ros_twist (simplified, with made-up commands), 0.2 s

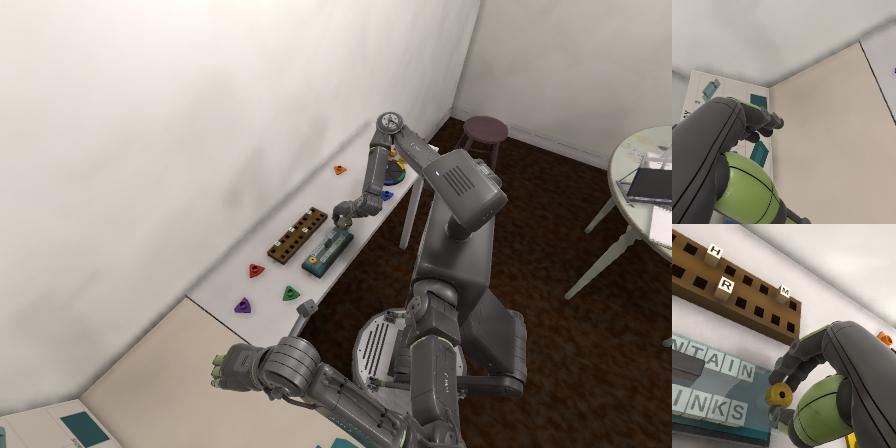R 384 -157 67, 1 0 -100, 87 -49 1, 15, tips 11 33 123, 24 61 124, 6 64 125, -10 43 56, -22 42 51. L 349 491 380, 0 0 -100, -100 0 0, 96, tips 15 12 123, 21 -106 124, 4 -106 125, -13 -107 122, -28 -104 102. Base. Camera 131 643 1087, 21 -60 -77, -94 -33 0

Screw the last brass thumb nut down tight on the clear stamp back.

right_twist: {linear: {x: 0.000, y: 0.000, z: 0.000}, angular: {x: 0.00, y: 0.00, z: 0.11}}
right_gripper: {position: 0.000}
right_thumb: {thumb_x: -0.025, thumb_y: -0.070, thumb_z: 0.035}
right_index: {index_x: 0.006, index_y: 0.026, index_z: 0.010}
right_middle: {middle_x: 0.002, middle_y: 0.032, middle_z: 0.017}
right_ring: {ring_x: 0.000, ring_y: 0.000, ring_z: 0.000}
right_little: {little_x: 0.000, little_y: 0.000, little_z: 0.000}
left_twist: {linear: {x: 0.000, y: 0.000, z: 0.000}, angular: {x: 0.00, y: 0.00, z: 0.00}}
left_gripper: {position: 0.096}
left_thumb: {thumb_x: 0.000, thumb_y: 0.000, thumb_z: 0.000}
left_index: {index_x: 0.000, index_y: 0.000, index_z: 0.000}
left_middle: {middle_x: 0.000, middle_y: 0.000, middle_z: 0.000}
left_ring: {ring_x: 0.000, ring_y: 0.000, ring_z: 0.000}
left_little: {little_x: 0.000, little_y: 0.000, little_z: 0.000}
cmd_vel: {linear: {x: 0.000, y: 0.000}, angular: {z: 0.00}}
